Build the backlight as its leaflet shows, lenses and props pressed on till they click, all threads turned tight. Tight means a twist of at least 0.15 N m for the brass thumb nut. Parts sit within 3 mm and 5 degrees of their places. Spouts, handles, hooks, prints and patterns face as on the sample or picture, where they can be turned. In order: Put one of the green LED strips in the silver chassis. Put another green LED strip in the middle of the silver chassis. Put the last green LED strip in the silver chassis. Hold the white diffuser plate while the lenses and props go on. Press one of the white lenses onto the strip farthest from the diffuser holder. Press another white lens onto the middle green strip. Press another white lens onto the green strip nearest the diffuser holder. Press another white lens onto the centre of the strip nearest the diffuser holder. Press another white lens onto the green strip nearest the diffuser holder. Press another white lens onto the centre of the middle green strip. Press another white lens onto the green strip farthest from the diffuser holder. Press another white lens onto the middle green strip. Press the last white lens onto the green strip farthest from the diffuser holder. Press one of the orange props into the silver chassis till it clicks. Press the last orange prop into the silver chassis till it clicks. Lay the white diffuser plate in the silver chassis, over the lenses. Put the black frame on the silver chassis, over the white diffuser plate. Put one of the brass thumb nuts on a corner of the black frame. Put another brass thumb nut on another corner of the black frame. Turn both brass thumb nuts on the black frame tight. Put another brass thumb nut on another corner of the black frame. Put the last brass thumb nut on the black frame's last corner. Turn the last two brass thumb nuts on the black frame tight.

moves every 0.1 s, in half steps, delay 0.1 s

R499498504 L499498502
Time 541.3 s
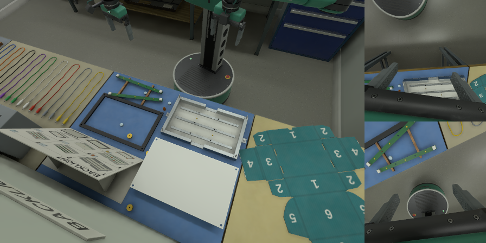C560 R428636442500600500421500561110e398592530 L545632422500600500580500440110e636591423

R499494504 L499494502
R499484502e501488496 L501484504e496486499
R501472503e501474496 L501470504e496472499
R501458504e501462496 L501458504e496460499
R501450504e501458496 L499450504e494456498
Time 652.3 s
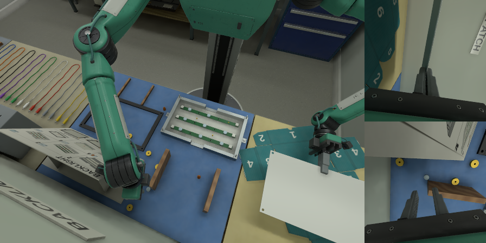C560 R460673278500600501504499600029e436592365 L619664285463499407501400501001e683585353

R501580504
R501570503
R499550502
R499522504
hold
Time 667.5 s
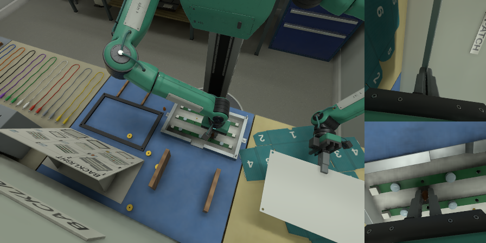C560 R531698338500600500408500539013e451603362 L619664286463499407501400501001e683585353

R499508502
R499498502
R499496502
hold
hold
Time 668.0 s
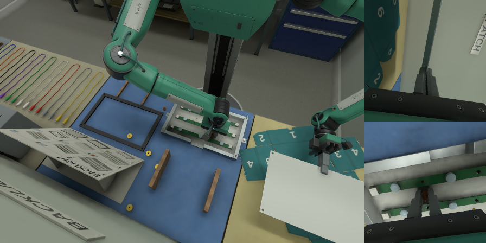C560 R531697338500600500408500539013e450602362 L619664285463499407501400500001e683585353

hold
hold
hold
R499504502
R499510504
R499514504
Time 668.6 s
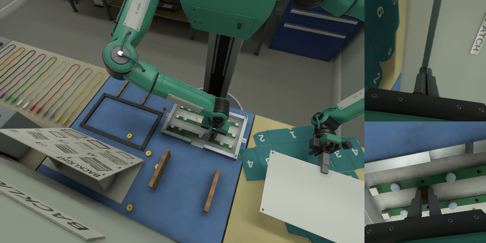C560 R531698338500600500408500539013e450602362 L619664285463499407501400501001e683585353

R499520504
R499524504
R499530504
hold
R499528504
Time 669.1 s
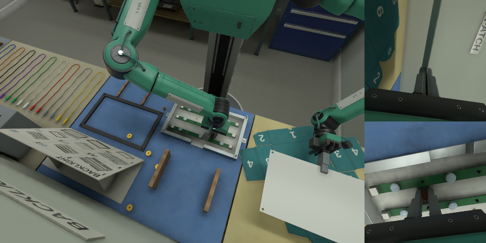C560 R531698338500600500408500539013e451603362 L619664286463499407501400501001e683585352

R499514504e507502498
R499500504
R499496504
hold
hold
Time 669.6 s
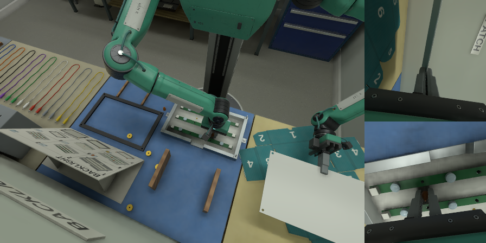C560 R531697338500600500408500539013e451601361 L619665285463499407501400500001e683585353

hold
R499498502500498500510
R499498502500498500507
R499498502500500500500
hold
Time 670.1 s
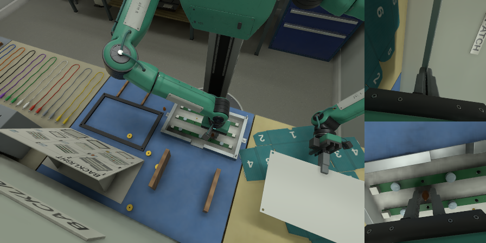C560 R531697338500600500408500538020e451601361 L619664285463499407501400501001e683585353

R499496504
R499484504
R499468502
R504462499
R509466499
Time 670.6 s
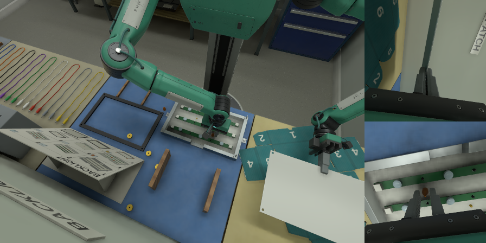C560 R531693338500600500408500539020e450599361 L619664285463499407501400501001e683585353

R508480501
hold
hold
R497500501500500500480
hold
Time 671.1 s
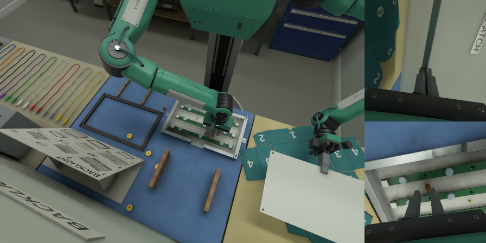C560 R533690338500600500408500539020e450597360 L619664285463499407501400501001e683585353

hold
hold
hold
R499504504
R499512504
R499514502
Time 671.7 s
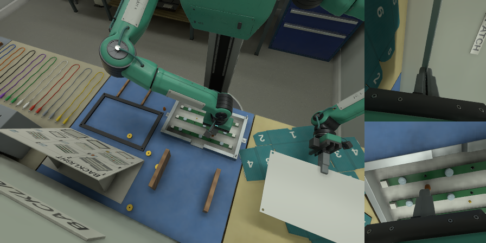C560 R533691338500600500408500539000e450597360 L619664285463499407501400501001e683585353

R499512502
R499518504
R499522504
R497526503
R497528503
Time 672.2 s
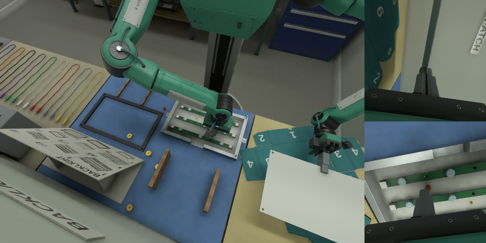C560 R533691338500600500408500539000e451598360 L619664286463499407501400501001e683585352

R497530503
R497528503
R497514503
R497500503
R497496503
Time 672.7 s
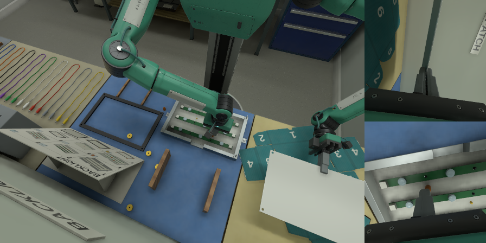C560 R533691338500600500408500539000e451598360 L619664285463499407501400501001e683585352

hold
hold
hold
R499478504
R496458505500500500527
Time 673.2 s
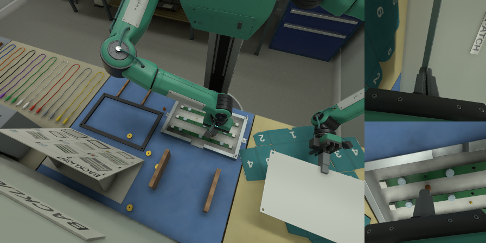C560 R533691338500600500408500539000e451598360 L619664285463499407501400501001e683585353

R481454513
R462466525
R435482544
R413496560
R400502568
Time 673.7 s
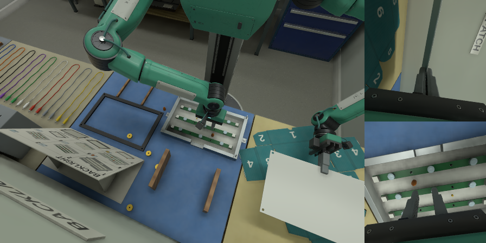C560 R523683344500600500408500539027e441592362 L619664285463499407501400501001e683585353

R395504569
R395502569
R395502571
R397502571
R397504571501500498500e416478584
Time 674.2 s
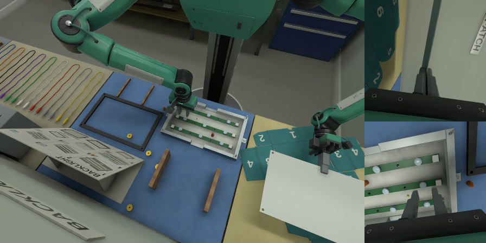C560 R496684362500600500408500539027e416588378 L619664285463499407501400501001e683585353

R400506568
R408510562e431496595
R437526545e453526579
R467542523e482538542
R489532507
